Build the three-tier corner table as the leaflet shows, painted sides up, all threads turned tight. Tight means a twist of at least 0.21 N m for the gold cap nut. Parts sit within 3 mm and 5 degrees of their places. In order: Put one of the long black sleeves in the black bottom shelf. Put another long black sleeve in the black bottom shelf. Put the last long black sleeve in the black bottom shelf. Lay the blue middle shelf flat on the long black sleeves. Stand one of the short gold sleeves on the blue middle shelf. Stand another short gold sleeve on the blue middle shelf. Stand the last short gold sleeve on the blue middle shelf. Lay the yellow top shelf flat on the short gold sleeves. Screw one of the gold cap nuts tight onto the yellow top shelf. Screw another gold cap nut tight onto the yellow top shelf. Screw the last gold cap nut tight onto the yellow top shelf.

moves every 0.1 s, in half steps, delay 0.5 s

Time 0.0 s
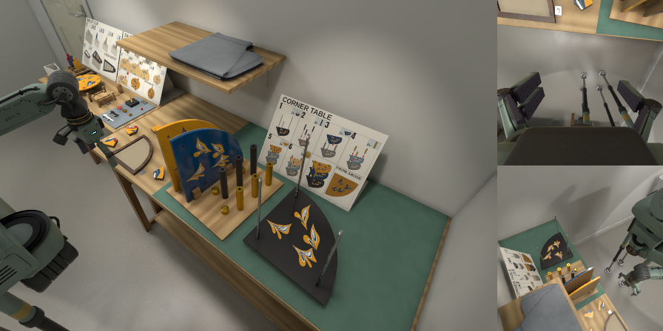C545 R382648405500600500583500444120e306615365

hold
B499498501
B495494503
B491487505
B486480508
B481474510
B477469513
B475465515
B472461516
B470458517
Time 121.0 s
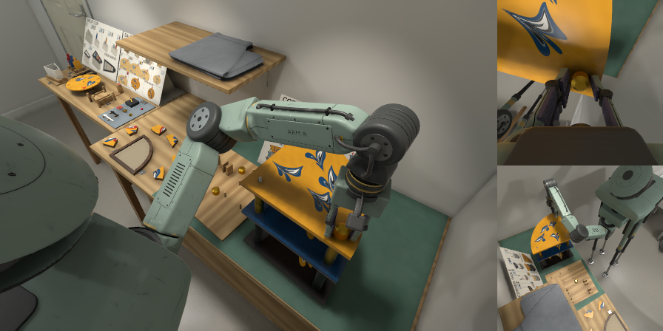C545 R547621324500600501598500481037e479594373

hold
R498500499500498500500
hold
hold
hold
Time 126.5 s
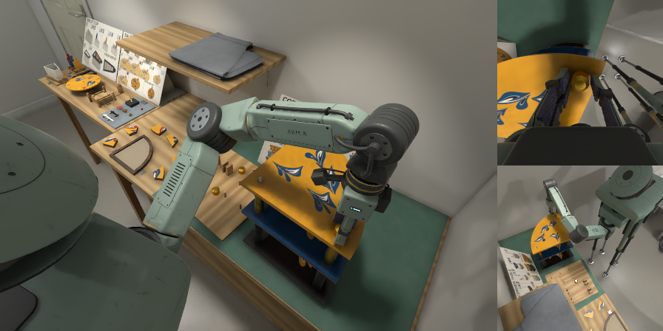C545 R547621324500600500477500403037e479594373

R500500500500382500500e498498499
R500500500500378500500e500498500
R500500500500382500500e503502500
R500500500500380500500e494494498
R500500500500388500500
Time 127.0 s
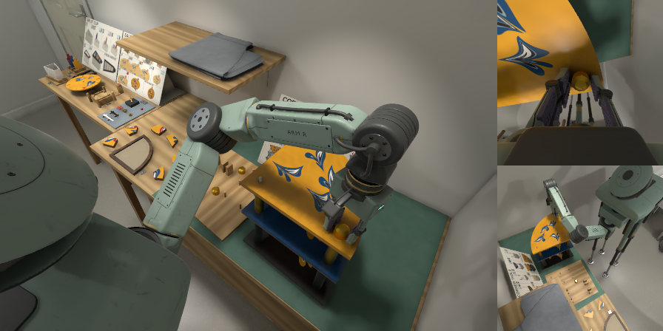C545 R547621324500600500574500432037e479595373

R498500499500408500500e482474490
R500500500500438500463e491488495
R500500500500468500500
hold
hold
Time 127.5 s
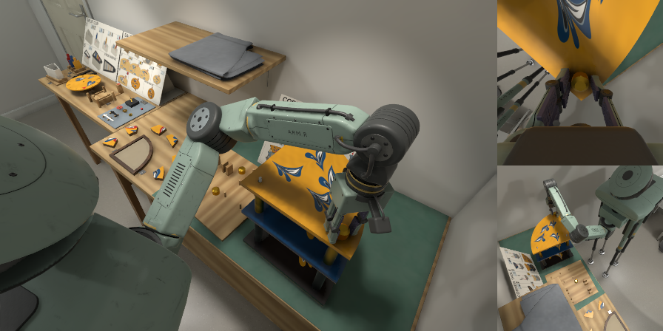C545 R547621324500600501595500532037e478592372

hold
hold
hold
hold
R500500500500548500500
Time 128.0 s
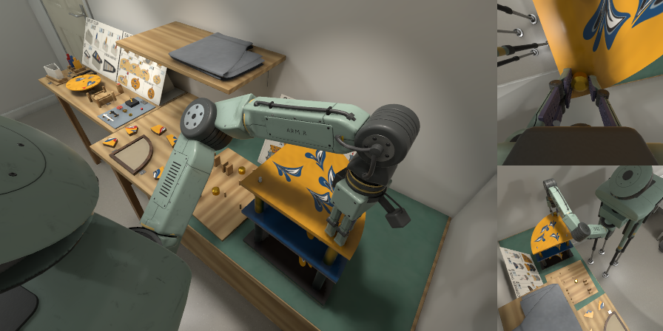C545 R547621324500600501582500557028e477590371

R500500500500598500500
R500500500500622500500
R498500499500624500500e535550514
R498500499500624500500e523534510
R498500499500622500500e509516505
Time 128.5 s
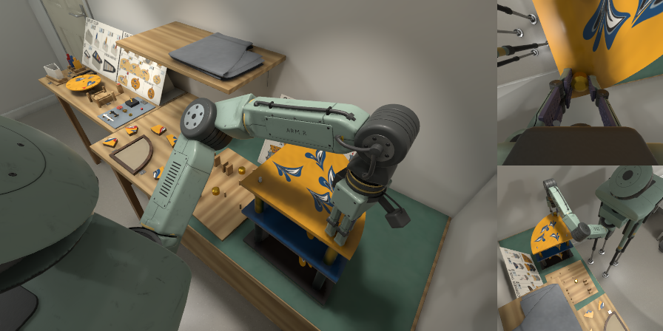C545 R547621324500600501588500547027e478592372

R498500499500624500500e502506501
R497500500499626502500e499502502
R497500500499624502500e499500502
R497500500500624500500e499500502
R499500502500624500500e499502502
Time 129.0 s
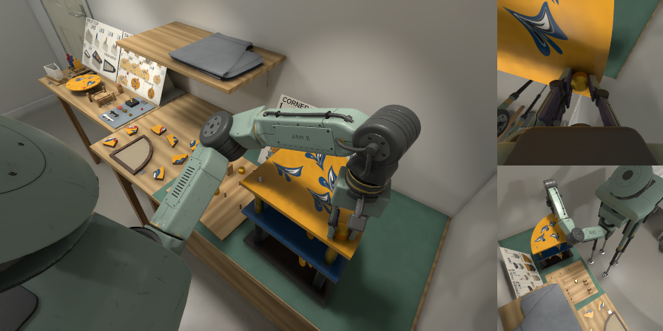C545 R547621324501600501583500444027e485602375

R499500502500624500500e499502502
R499500502500622500500e497498500
R499500502500626500500e498498499
R499500502500624500500e498498499
R499500502500622500500e500498500
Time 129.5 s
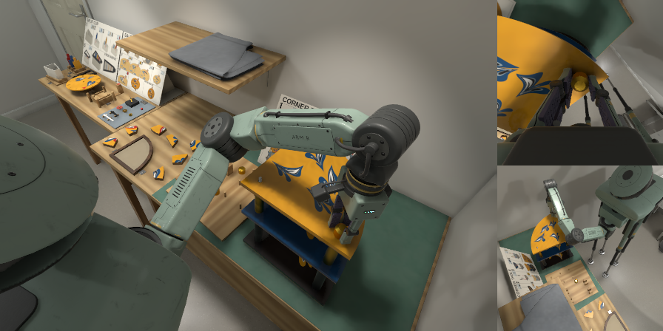C545 R547621324501600500485500401027e486603375

R499500502500624500500e500496500
R499500502500622500500e498496499
R499500502500624500500e498496499
R500500503500624500500e500496497
R500500503500624500500e501498498
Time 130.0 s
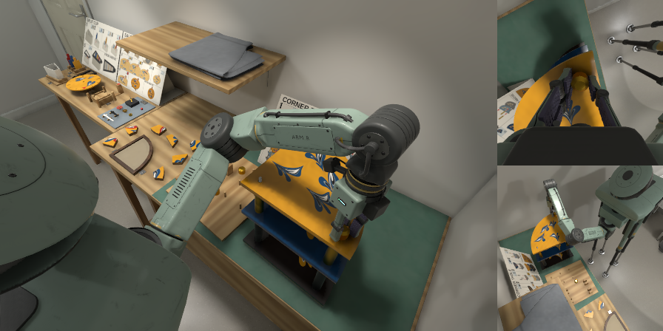C545 R547621324500600499405500469027e485603375

R502500501500622500500e501498498
R500500500501622498500e500498500
R500500500501624498500e500500500
R500500500500622500500e498500499
R500500500500614500510e498498499
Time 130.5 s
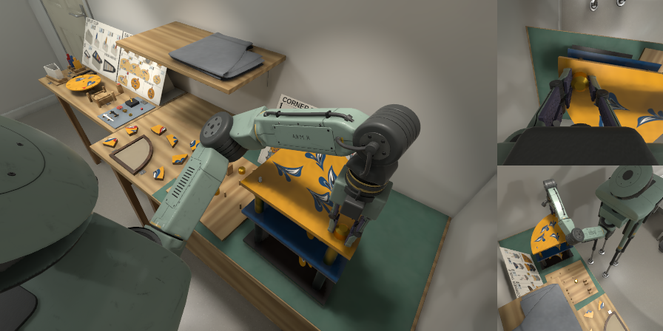C545 R547621324500600499430500572027e485602375

R500500500500566500509
R500500500500508500500
R500500500500446500500e481474494
R500500500500402500500e467454490
R500498500500382500500
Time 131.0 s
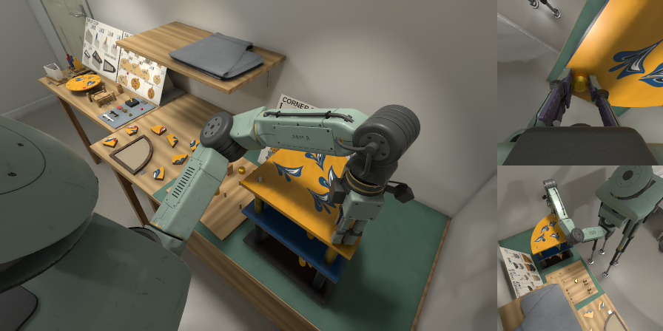C545 R547621324500600500531500595028e485602375

R500500500500376500500e482474493
R502500501500378500500e496496499
R500500500500378500500e502504501
R500500500500378500500e497498500
R500500500500378500500e497498500
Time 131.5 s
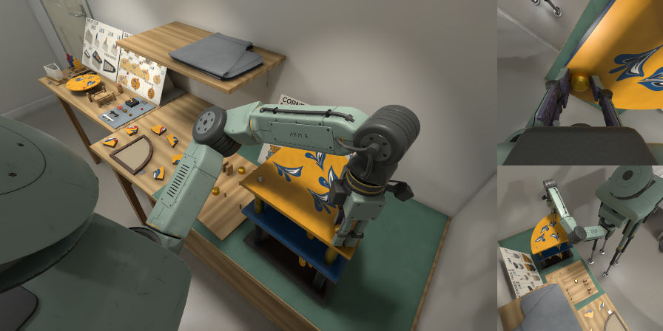C545 R547621324500600500484500599037e480595373

R500500500500380500500e503504503
R500500500500378500500e503508503
R500500500500378500500e497498500
R500500500500380500500e497498500
R500500500500376500500e502504501
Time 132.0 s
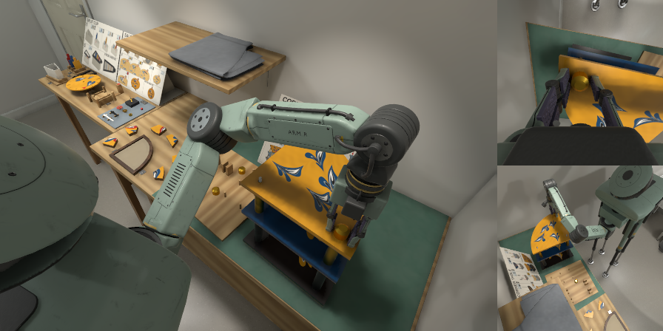C545 R547621324500600500405500531037e479594373

R500500500500378500500e503506503
R502500501500380500500e497498500
R500500500500378500500e496496499
R500500500500378500500e499502502
R500500500500384500500e503504503
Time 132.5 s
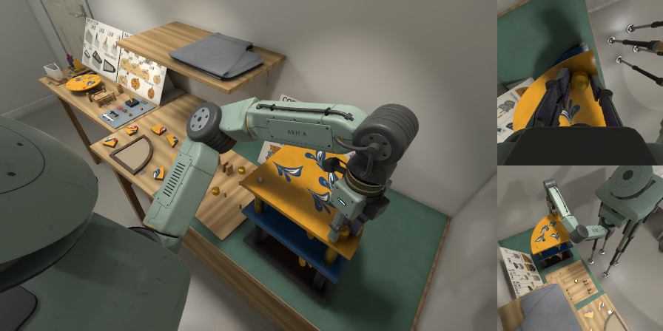C545 R547621324500600500429500430037e479595373

R500500500500408500500e505508504
R500500500500436500463
R500500500500468500500
hold
hold
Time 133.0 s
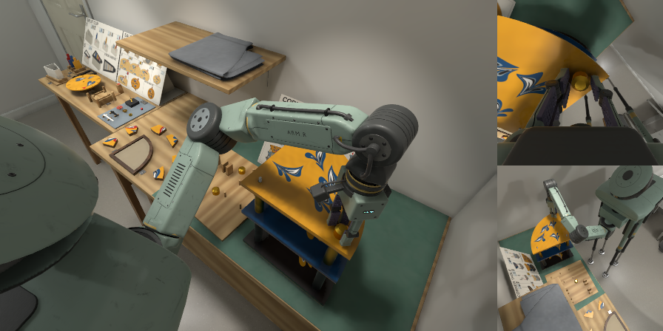C545 R547621324501600500527500404037e479595373

hold
hold
hold
hold
R499500502500544500500
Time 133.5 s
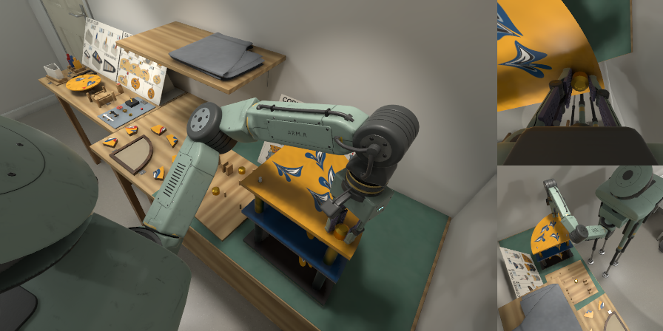C545 R547621324500600500554500416028e479594373

R499500502500590500500
R499500502500614500500e535548511
R499500502500614500500e523532507
R499500502500612500500e510514503
R499500502500612500500e502504501
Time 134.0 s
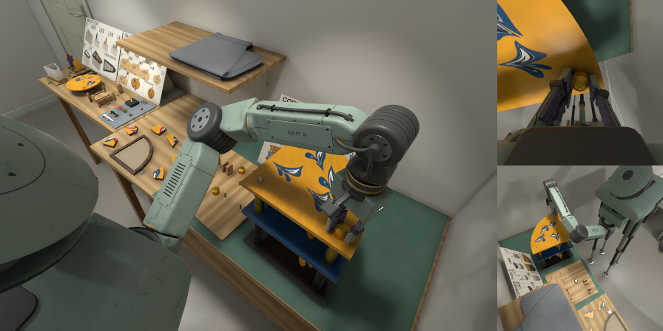C545 R547621324501600500546500411028e480596374

R499500502500614500500e500500500
R499500502500616500500e500500500
R499500502500614500500e500498500
R500500500500612500500e498498499
R500500500500612500500e500498497
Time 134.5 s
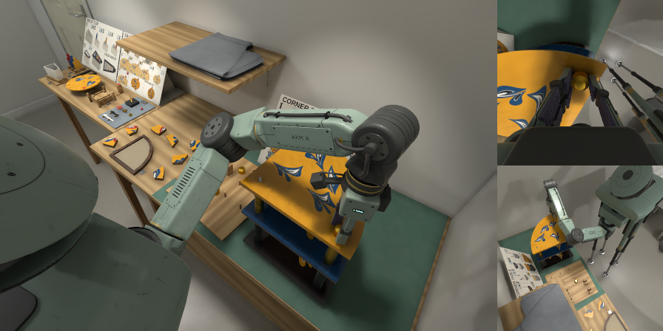C545 R547621324501600500449500414028e485603375

R500500500500614500500e500496497
R500500500500612500500e500498500
R500500500500612500500e500498500
R500500500500596500500e501498498
R500500500500582500500e498498499
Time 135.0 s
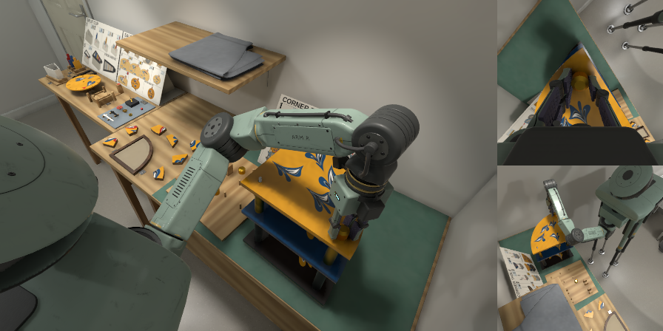C545 R547621324500600499400500498028e485603375

R500500500500572500500e501500498
R500500500500566500500e501500498
R498500499500542500500
R498500499502520501500
hold
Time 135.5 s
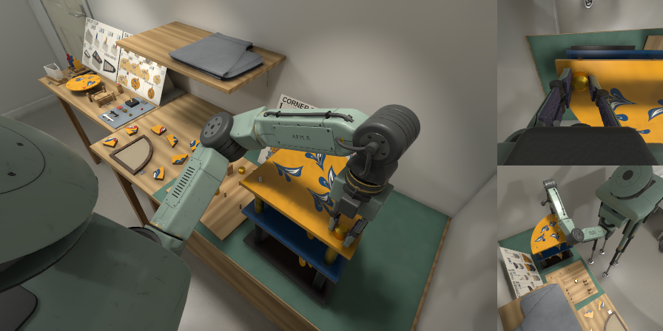C545 R547621324500600500435500576028e485602375

R500500500
R500500500500504500500
R500500500500524500500e499498502
R500500500500546500500e497496500
R500500500498558499500e497498500
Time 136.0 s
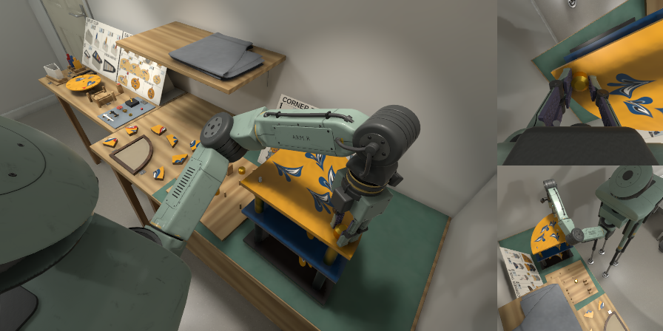C545 R547622324499600500461500592028e486602375

R500500500498556499500e499504502
R498500499498538499500
hold
R500500500497504500500
hold
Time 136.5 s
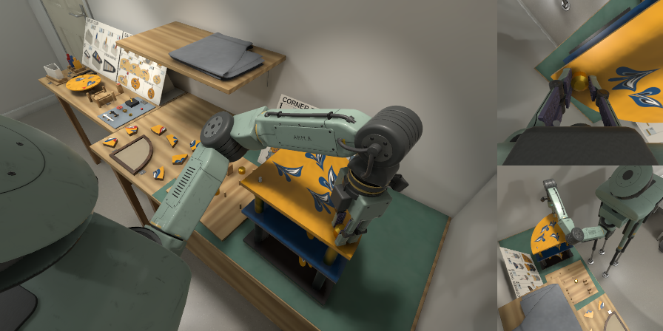C545 R547622324499600501485499599028e486602374

hold
R498500499497502500514
hold
R500500500
R502500501500500500500
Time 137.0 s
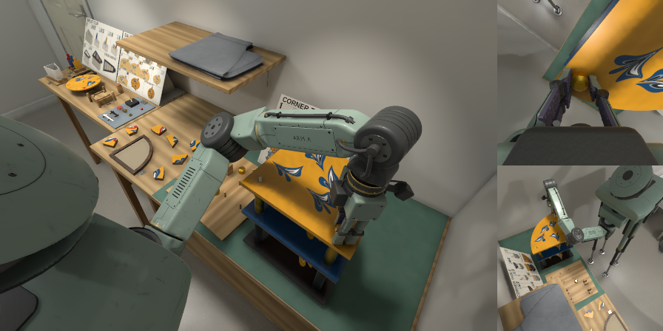C545 R547622324500600501502499600027e486602375

hold
hold
R496480502498494499500e488480495
R491460511498484496500e473464495
R471448533495458490500e438464510
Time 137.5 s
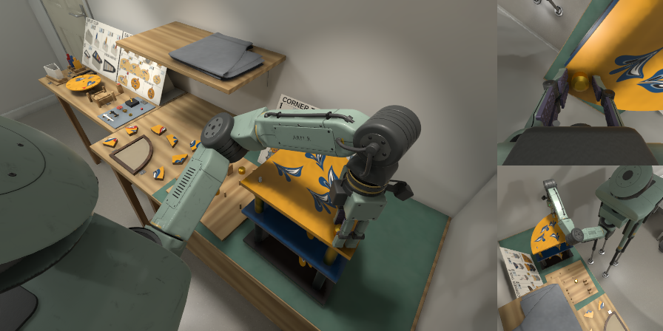C545 R547622324499600500503500600042e486603375

R452450559490432487500e406476530
R434458583486414483500e373488541
R422464594482402482500e350498543
R418478599479402485500e349510534
R418486601478404486500e350518524
R417498600477408490500e359524511
